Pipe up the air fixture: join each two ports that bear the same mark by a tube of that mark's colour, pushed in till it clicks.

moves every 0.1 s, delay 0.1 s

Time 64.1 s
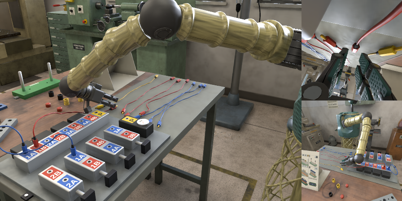C525 R452624521554556562425500566027e507524434

R501508500
R501503500
R501502499
hold
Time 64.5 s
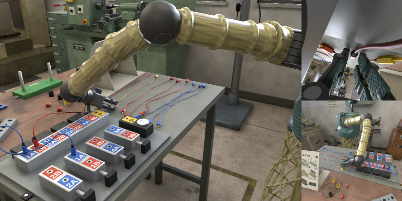C525 R452629520553556564423499564022e506527434

R501502500499500499490
R501502500499500500490
R501502500499500500478
Re500503498
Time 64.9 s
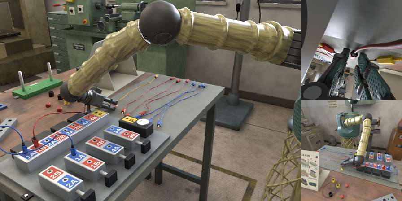C525 R452629520553556564423499564022e506526434

hold
hold
hold
hold
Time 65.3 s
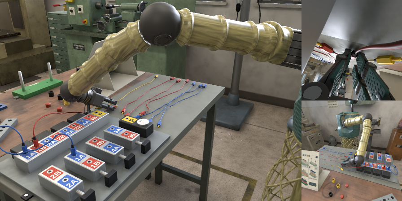C525 R451629520553556564423499564015e506527433

hold
hold
R502491494499500500500
R503480490498500501500
R505468487494500505500
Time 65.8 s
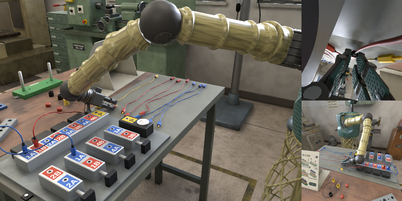C525 R452626519552557564423500563014e507526433

R507462485490499508500
R508463483487499510500
R507467481486499511500
R507473476486500511500
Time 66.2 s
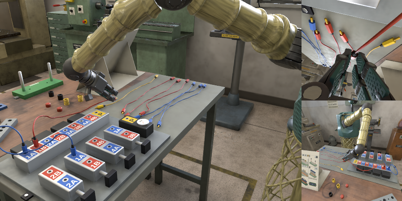C525 R455612512543572554422500562014e514504433

R508477472486500511500e528450509
R509482469485499511500e529453510
R510486466485499511500e529456514
R510490464486499511500
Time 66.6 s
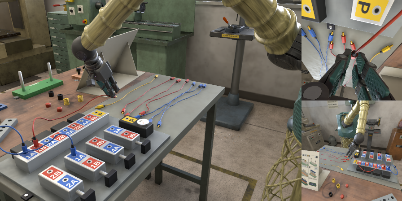C525 R458603500529588537421500561014e527481437

R510494462486499511500
R510497460485499511500
R510500460485499511500
R510502459485499510500
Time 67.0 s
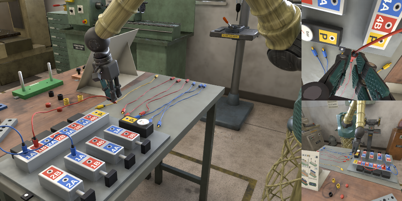C525 R462601483512598518420499560014e539465445

R509503457484499510500
R509503455484498511500e514480535
R509503453484498511500
R508504451485498510500
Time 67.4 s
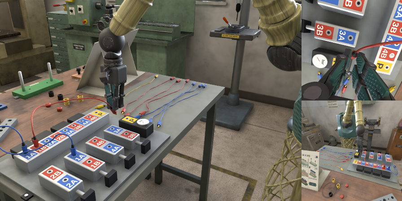C525 R466602464496600495419499558014e546455457

R505504450485498510500
R500505449484498510500
R496506448484498510500
R491506450485498510500
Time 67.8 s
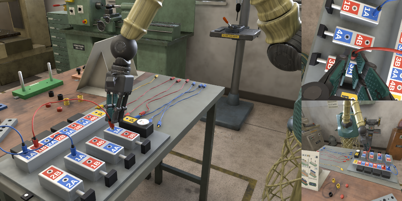C525 R467604442482595474417500556014e547452475

R486507452485498509500
R480506455488499507500
R476506460491499505500
R480505467495499503500
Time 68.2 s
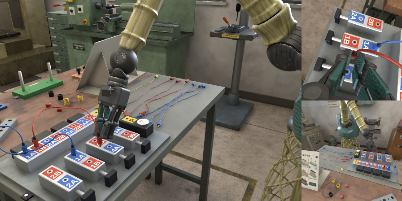C525 R460607421472586457416500554014e536462492

R486503476
R492501487
hold
hold
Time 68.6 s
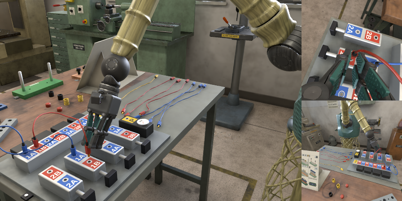C525 R455608413471584454416500554014e530467490

hold
R500500499
hold
R501500500
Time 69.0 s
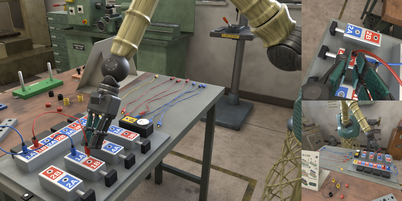C525 R455609413471584454416500554014e530468490

hold
hold
hold
R500504500
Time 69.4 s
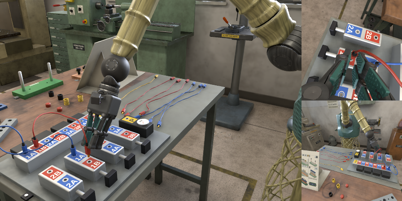C525 R455609413471584454416500554014e530468490

R500509501
R500509501
R500506501
R500504500
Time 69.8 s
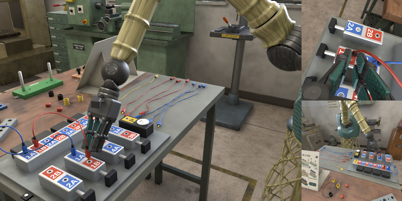C525 R455612413471584454416500554014e528470491

R501504499
R501505500
R500505500
R500503500
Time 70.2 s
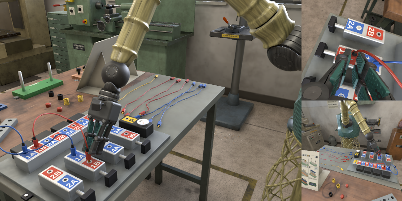C525 R455614413471584454416500554014e526471492

hold
R500503500
hold
R500503500
R500506500
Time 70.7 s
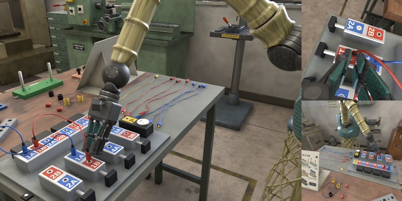C525 R455614413470583453416500554014e526472493

R500510500
R499513499
R499515499
R499518499
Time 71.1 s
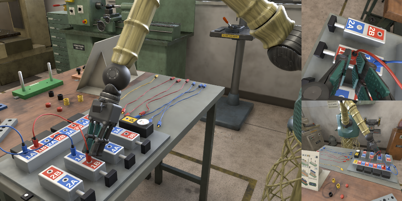C525 R455616413470583453415500553014e525474494

R499521499
R499520500
hold
R499511500
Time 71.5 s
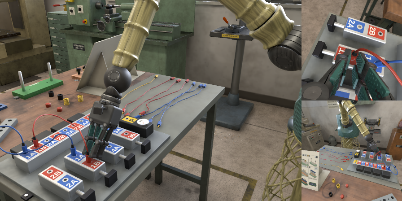C525 R455617413469582451415499553014e523477497

R500507501
R500502501
R501498501
R501497501
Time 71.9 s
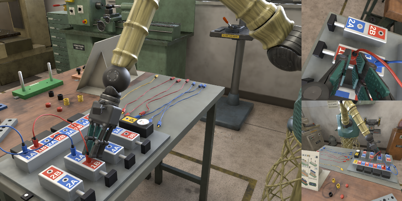C525 R455617413470583453415500553014e524475495

R501496501
hold
hold
R501496501500500501510
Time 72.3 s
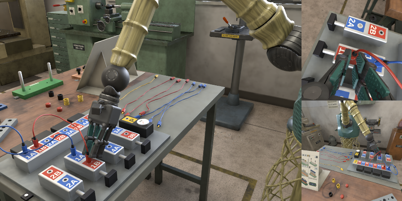C525 R455617413471584454415500553014e525474492

R501496501500500501507
hold
hold
R501494500
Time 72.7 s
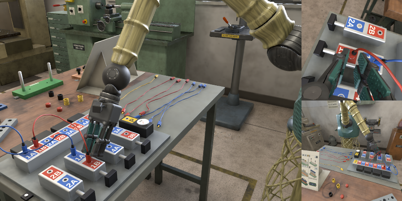C525 R455616414470584454416499553022e525473493

R503482503
R506468507
R508456511e532467499
R510454512502501499500
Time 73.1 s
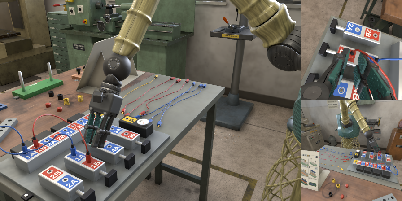C525 R456606416470583454416500554022e530467493

R509458512504503497500
R510469512507505495500
R512482514511507492500
R513491515513508490500
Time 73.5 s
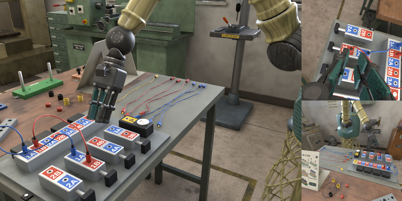C525 R461590422472588461419500558022e547452484

R514495514514509490500
R514498515514510489510
R513500515513510488500
R513501515512510488500
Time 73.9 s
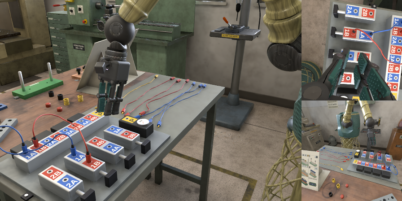C525 R467587428483597482428500569022e560446454

R513502515512511488500
R512502513511511487500
R512503513511511487500
R511504515510511487500
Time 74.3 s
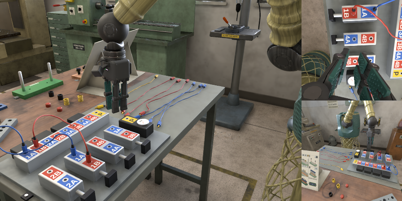C525 R472587435500600499440500580028e564451433

R511504515509512487500
R511504515508512486500
R511504514507512486500
R510504514506513487500
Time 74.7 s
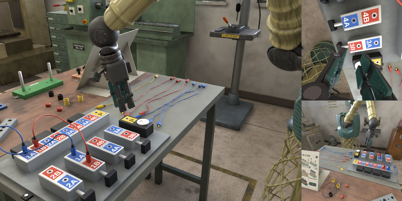C525 R477589441520597510455500589032e560458423

R510504514506513487500
R510504514505513487500
R510505514504514488500
R509505515503515488500
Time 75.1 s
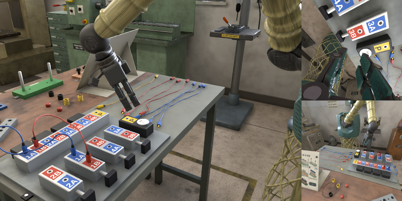C525 R481591447541591511474500597032e553465421

R509504515502515488500
R509504514501515488500e478513510
R509504514500515489500
R509505514500516489500
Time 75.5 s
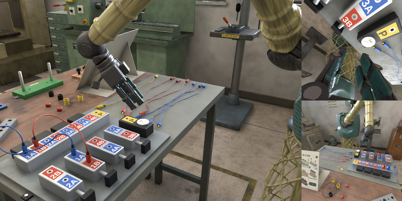C525 R485593454558582502497500600032e544470424

R509505515499516490500
R508505516499516490500
R508504515498517491500
R509504514498517491500e484507522
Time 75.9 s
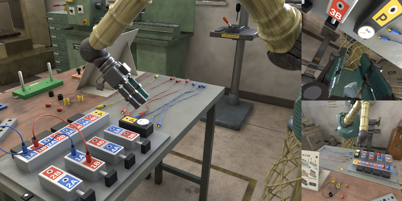C525 R489595460568572485522500598032e535474433

R509504515497517492500e485507522
R508504515497517493500
R509505515497517493500
R509505515496517493500
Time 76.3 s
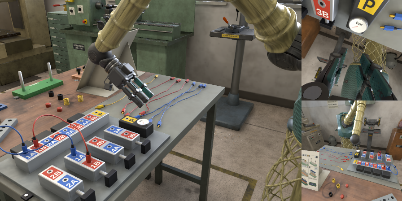C525 R492597467569563464546500589032e528476443

R508505515496517494500
R509505515496518495500
R509505515496518495500e492502528
R510505515495518496500e492503527
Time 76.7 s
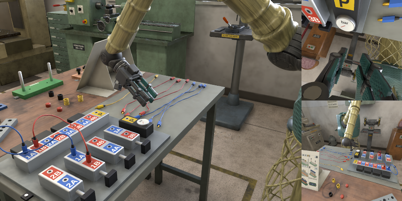C525 R496599474561554442569500573032e524477456

R509505514495518496500e494502529
R509506514496518496500e495501530
R509506515496518497500e496501530
R509506514495518498500e497501531
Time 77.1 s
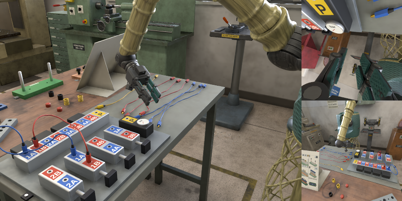C525 R500602480546546424586500551032e521478469

R510507513495518498500e498502531
R509508513495518498500e498503530
R509508513495518499500
R509509512495518499500
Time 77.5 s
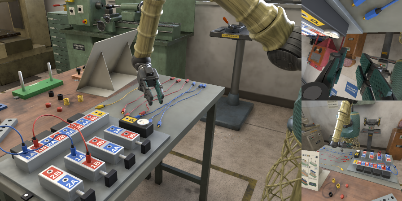C525 R503605485527540412596500529032e520479482

R509510512496518499500
R508512510496518499500
R508515508495518500500e497511531
R506518506496516501500e495515529
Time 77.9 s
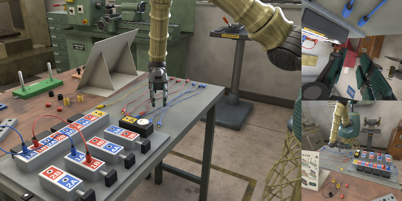C525 R507611491498532405600500498032e519481497

R503522504497512500500e494518526
R501519501498508500500e495516519
R501510500
hold
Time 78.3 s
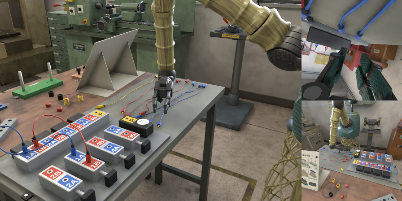C525 R508619493483527405598500482032e517489508

hold
hold
hold
R499507495500500500490
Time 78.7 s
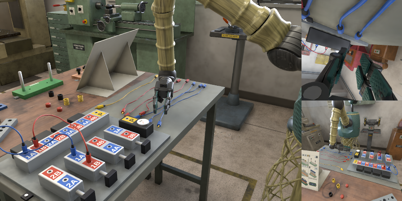C525 R509619493483528406598500482032e517489509

R499514491
R499517492
R499517495501499500500
R500515497
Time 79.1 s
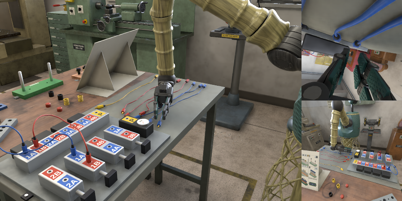C525 R508626490483528405598500482022e515493511

R500513499
R501508499
R501504500
hold
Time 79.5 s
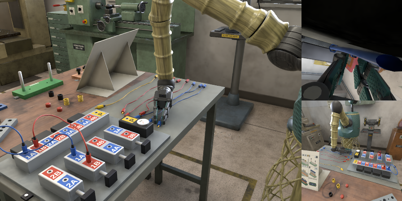C525 R508630489484528405599500483021e514497513

R500502500501500500479
hold
hold
hold
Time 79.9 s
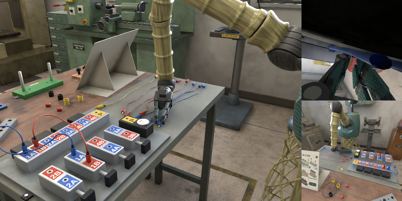C525 R508630489484527405599500483015e514498514

hold
hold
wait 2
R495491499e501490488
R490479497503499500500
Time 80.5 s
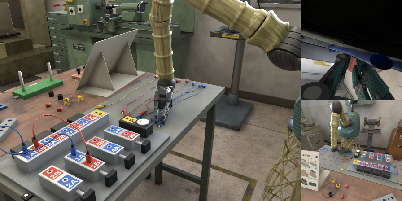C525 R508630489484527405599500483014e514498514

R487468494508496499500
R486463491513493498500
R484463489516492498500e517460433
R482468488517491499500e516470433
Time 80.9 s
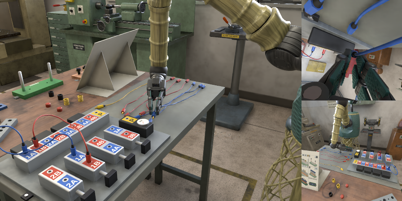C525 R501616488491541409600500490014e518483496

R478474488517491500500e514481439
R472480489516491500500e512489443
R468486491516491500500e510496447
R465491492516491501500e508501449
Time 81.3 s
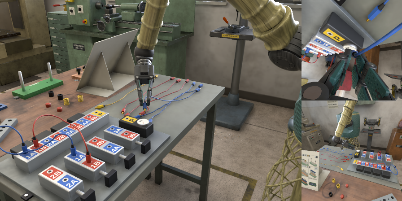C525 R491605482503563423600500504014e525473468

R466493489516491502500e506506452
R468494487516491503500e505510454
R467497486516491503500e504514457
R466501487516490503500e502517460
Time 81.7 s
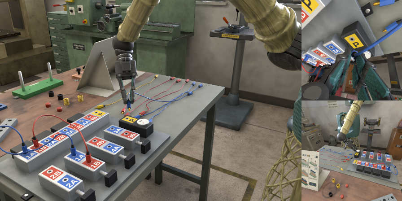C525 R475602478511580441598500518014e528475446

R465504490515490504500e501519463
R466504490514489505500e500520466
R467503489514489506500e501521468
R467503489514489506500e501521470
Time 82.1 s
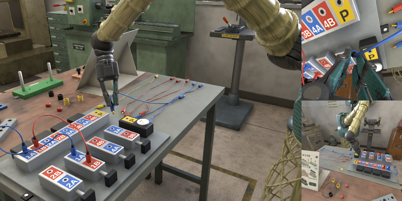C525 R461603474514591460595499532014e528484430

R467504488514489507500e501521472
R467505487513488507500e502521473
R468505485512487508500e503521474
R469504483512487508500e504521475
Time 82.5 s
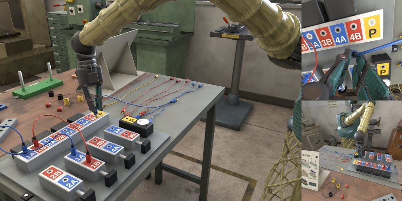C525 R445605467510598485586499550014e529493418

R470503480511487509500e506519475
R472504478510487509500e507518476
R474504476510487509500e509516477
R476504475510486510500e510516477
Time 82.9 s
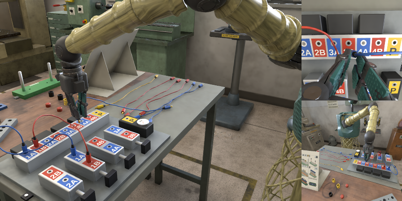C525 R432607458500600502575499566014e530502407

R478503473509486510500e512514477
R480503471508487510500e512513478
R479502468506488509500e511513480
R479502466505490508500
